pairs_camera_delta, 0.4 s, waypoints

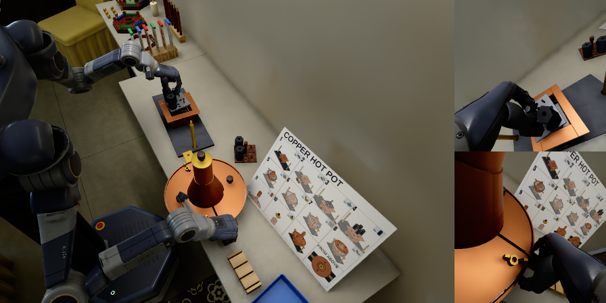R -12 266 951, 2 61 79, 91 -34 23, 37, tips 15 11 124, 15 83 126, 7 43 74, -10 40 66, -22 39 60. L -220 -245 1213, 5 63 78, -89 38 -25, 0, tips 15 -37 124, 24 -55 125, 5 -51 124, -10 -42 56, -22 -42 51. Base. Camera 1741, -1 -62 -79

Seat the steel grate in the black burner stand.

R: position x=+0 y=+0 z=+0 grip=-1 thumb thumb_x=+0 thumb_y=+0 thumb_z=+0 index index_x=+0 index_y=+0 index_z=+0 middle middle_x=+0 middle_y=+0 middle_z=+0 little little_x=+1 little_y=+0 little_z=+0 | L: position x=+1 y=+0 z=-2 rotation rx=-0.4 ry=+1.1 rz=-0.4 grip=-1 thumb thumb_x=+0 thumb_y=-9 thumb_z=-3 index index_x=-1 index_y=+5 index_z=-2 middle middle_x=+1 middle_y=+2 middle_z=-1 ring ring_x=-1 ring_y=-1 ring_z=-1 little little_x=+1 little_y=+1 little_z=+1 | base forward=+0 left=+0 turn_left=+0.0
